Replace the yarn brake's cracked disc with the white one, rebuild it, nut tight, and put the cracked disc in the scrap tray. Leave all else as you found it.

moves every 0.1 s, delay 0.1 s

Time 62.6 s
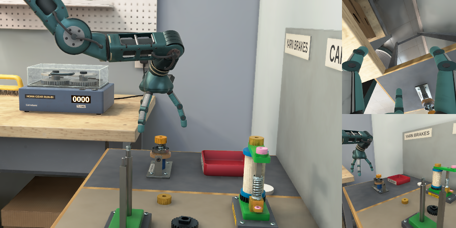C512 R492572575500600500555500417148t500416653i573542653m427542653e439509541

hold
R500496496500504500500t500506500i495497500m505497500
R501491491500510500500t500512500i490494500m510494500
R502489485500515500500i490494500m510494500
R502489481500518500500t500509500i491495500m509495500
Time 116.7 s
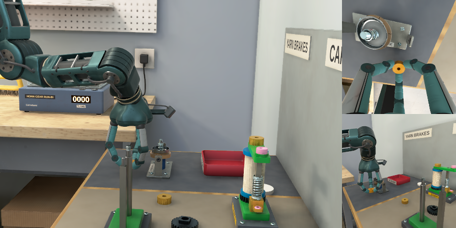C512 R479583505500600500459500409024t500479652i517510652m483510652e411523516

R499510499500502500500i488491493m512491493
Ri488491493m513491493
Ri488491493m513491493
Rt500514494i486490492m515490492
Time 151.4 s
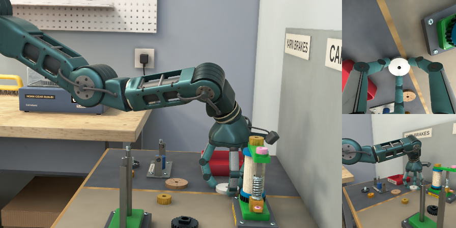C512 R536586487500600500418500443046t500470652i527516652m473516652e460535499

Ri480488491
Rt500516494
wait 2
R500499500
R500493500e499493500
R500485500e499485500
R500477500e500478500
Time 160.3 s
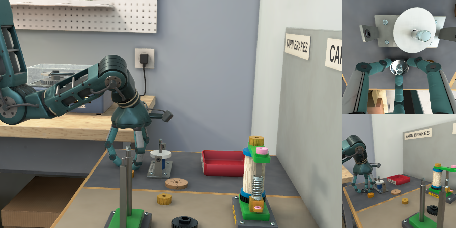C512 R479586524500600500447500415041t500473653i526515653m475515653e408551521

Rt500505498i493496497m507496497
Rt500509496i488493495m512493495
Rt500511496i487492494m513492494
Rt500510496
hold
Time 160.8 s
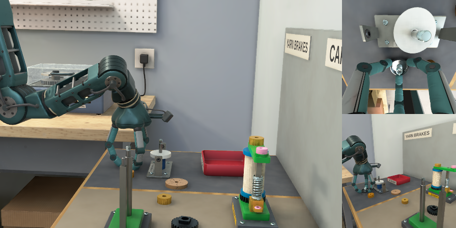C512 R479586524500600500447500415039t500473652i525514652m476514652e408551521

hold
R500498500
R500493500e500492500
R501484500e500484500
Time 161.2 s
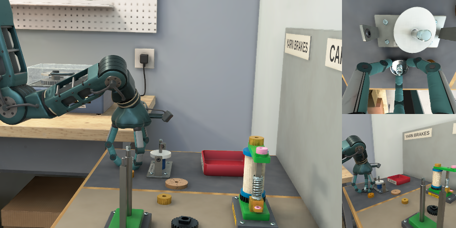C512 R479585524500600500447500415039t500473652i525514652m476514652e408550521

R501477500e501478500
R500472500e502477500
R500472500e502477500
R500476500e501478500
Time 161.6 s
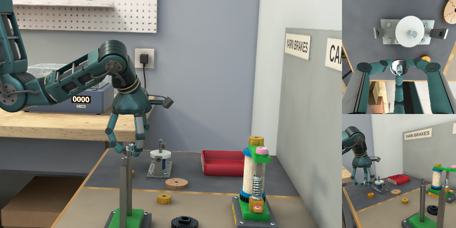C512 R479574524500600500447500415039t500473652i525514652m476514652e409541521

R500480500e500479500
R500480500e500479500
R500480500e500479500
R500479500e500479500
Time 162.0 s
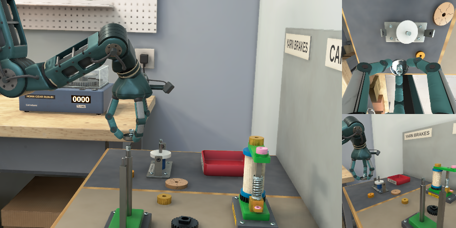C512 R479566524500600500447500415039t500473652i525514652m476514652e409532521

R500480500e499479500
R500485500e498479501
hold
hold
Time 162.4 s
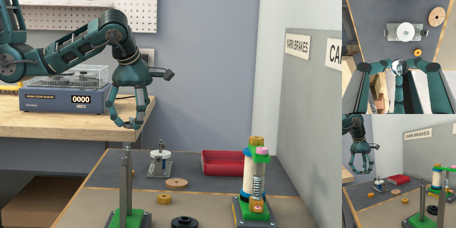C512 R479560524500600500447500415039t500473652i525514652m476514652e408524521

hold
hold
hold
R506500499
R513502496
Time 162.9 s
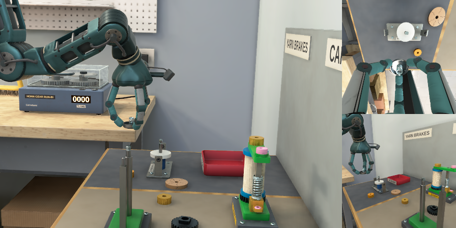C512 R479560524500600500447500415039t500473652i525514652m476514652e409525521

R522504494
R528506492500501500500
R531506491
R529506491
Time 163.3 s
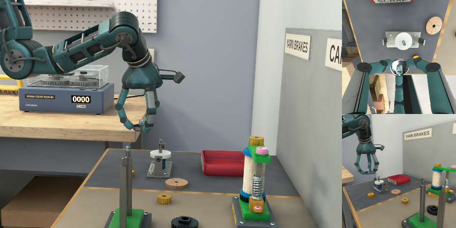C512 R488562521500600500446500416039t500473652i525514652m476514652e418522519

R523504493
R516503495
R508501497
hold
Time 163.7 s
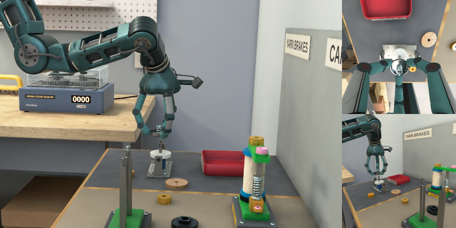C512 R497564518500600500446500416039t500473652i525514652m476514652e424519517

hold
R500500501500501500500
hold
R500500500
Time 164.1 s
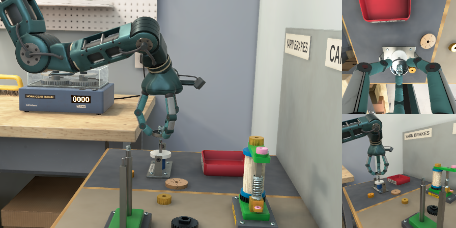C512 R497564518500600500445500416039t500473652i525514652m476514652e424519518

hold
R500501500
R500503500
R500506501
R500508500
R500510500
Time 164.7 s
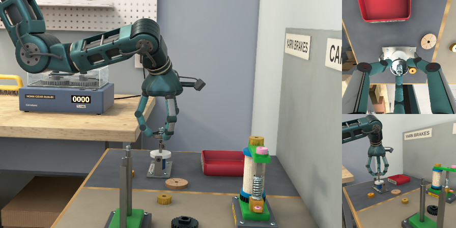C512 R498566518500600500445500416039t500473652i525514652m476514652e424519518

R500512500
R500514500
R500516500
R500514500
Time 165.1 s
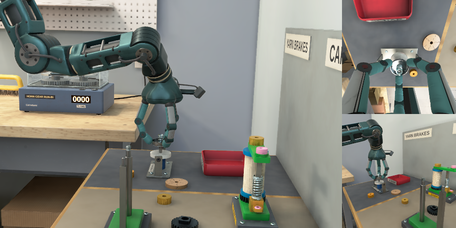C512 R498571518500600500445500416039t500473652i525514652m476514652e424519518

R500510500
R500505500
hold
hold
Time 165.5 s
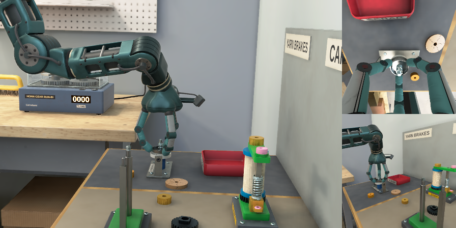C512 R498575518500600500445500416039t500474652i525514652m476514652e423519518

Rt500505499i494496498m506496498
R500501500500501500500t500501500i499500500m501500500
Rt500499500i501500500m499500500
R500501500500501500500t500498500i501501500m499501500
R500501500500502500500t500498500i502501500m498501500
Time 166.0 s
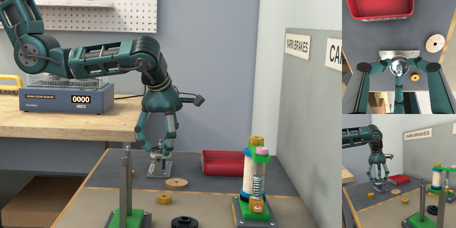C512 R498575518500600500445500417042t500472653i526515653m474515653e423519518

R500499500t500497500i502501500m498501500
R500491500t500496500i503502500m497502500
R499482500i502501500
R496472497500498500500t500497500
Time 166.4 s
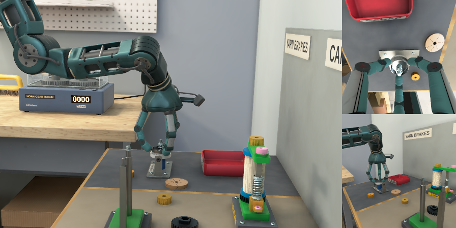C512 R498573518500600500443500418048t500468653i528516653m472516653e423520518

R491467494500496500500t500504500i497498500m503498500
R484476488500496500500t500505500i496497500m504497500
R476493484500496501500t500505500
R470514480500495501500t500502499i497498499m503498499
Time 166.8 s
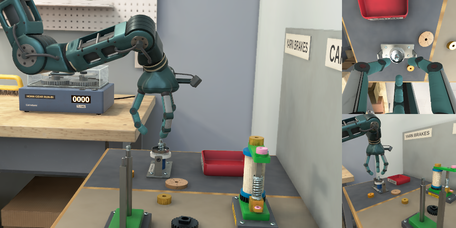C512 R493562515501600500447500415043t500471653i526515653m474515653e420521516

R469528479500494500500t500506498i493496497m507496497
R473536481500494500500t500502499i498499499m502499499
R478537485500495500500t500505499i494497498m506497498
R486531490499497501500t500497501i502501502m498501502
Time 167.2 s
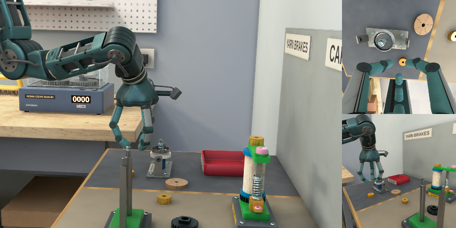C512 R481573507501600500454501411033t500475651i522512651m479512651e411524516

R493523495499498501500
R498512498
hold
hold
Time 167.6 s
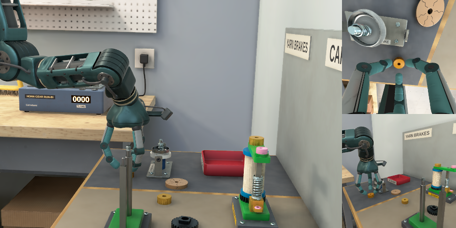C512 R478582505500600500457500410037t500473652i523513653m477513653e410524516

hold
R500505500
R501511500
R501513500
R501510500
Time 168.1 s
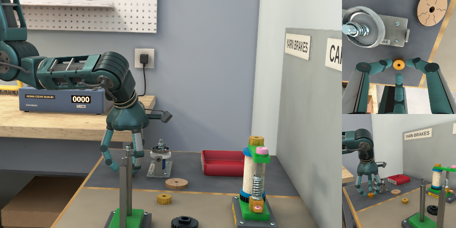C512 R478584505500600500456500410037t500472652i523513653m477513653e411524516

hold
hold
hold
Rt500502500i497498500m503498500
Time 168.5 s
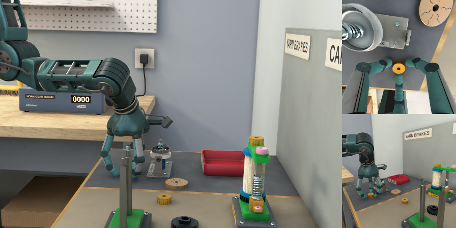C512 R479586505500600500456500410037t500472652i523513653m477513653e411524516

Rt500504500i495497500m505497500
hold
Rt500504501i495497500m505497500
Rt500504501i495497500m505497500
Rt500505500i499500500m501500500
